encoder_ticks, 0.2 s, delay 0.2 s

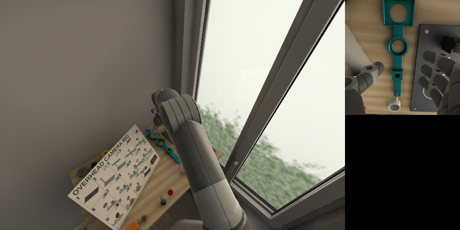R joints -33 48 -15 76 -6 69 43, 664 270 121, 0 0 -100, 70 -72 0, 74, tips 0 -49 176, 30 48 178, 0 48 178, -30 47 178. Torso joints 733. Base. Camera 24 162 831, 76 5 -65, 7 -100 0
1672,2590,1882,2908,1977,2829,2540,74,0,-49,176,30,48,178,0,48,178,-30,47,178,733,0,0,2048

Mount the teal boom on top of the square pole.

1661,2648,1893,2887,2001,2781,2569,74,0,-50,176,30,48,178,0,48,178,-30,47,178,733,0,0,2048
